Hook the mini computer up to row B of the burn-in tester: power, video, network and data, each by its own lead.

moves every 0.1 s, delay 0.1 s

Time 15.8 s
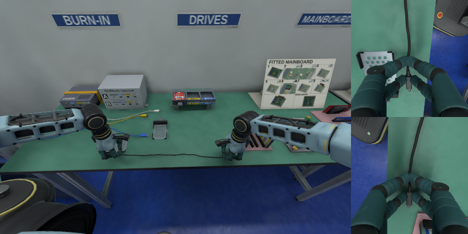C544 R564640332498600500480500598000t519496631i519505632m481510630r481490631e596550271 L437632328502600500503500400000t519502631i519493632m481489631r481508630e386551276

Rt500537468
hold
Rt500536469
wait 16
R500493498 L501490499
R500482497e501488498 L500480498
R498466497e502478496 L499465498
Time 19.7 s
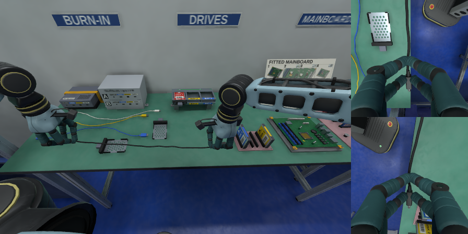C544 R540601320498600500480500598000t519497631i519505633m481509630r481490631e591525267 L413592316502600500503500400000t519501631i519493632m481489631r481508630e384543245

B501501501
B506504507
B514509519
B524515532
B533522544
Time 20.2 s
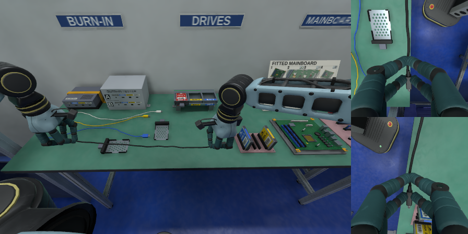C543 R539601321498600500481499598000t519497631i519505633m481509630r481490631e590526268 L412592317501600500503500400000t518501631i519493632m481489631r481508630e383543247

B540528555
B546532563
B551535570
B553538574
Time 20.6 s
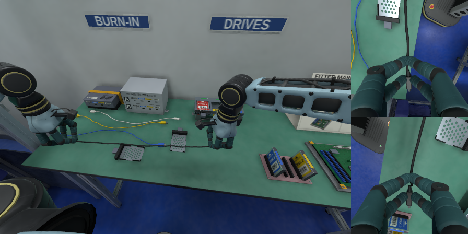C544 R539601321498600500480500598000t519497631i519505633m481509630r481490631e590526267 L412592317501600500503500400000t518501631i519493632m481489631r481508630e383543246

B554539576
B554539575
B553537573
B549535567
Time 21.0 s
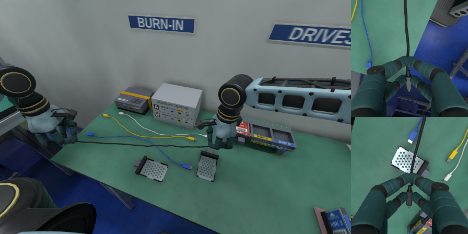C544 R539602320498600500480500598000t519497631i519505633m481509630r481490631e591525266 L412592316501600500503500400000t518501631i519493632m481489631r481508630e383542245

B544531560
B537525550
B529519539
B520513527
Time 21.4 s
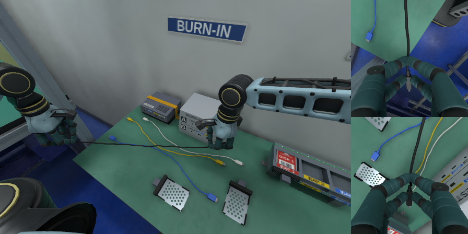C544 R540602320499600499480500598000t519497631i519505633m481509630r481490631e592525265 L413592316502600500503500400000t518501631i519493632m481489631r481508630e384542243

B510507514
hold
hold
hold
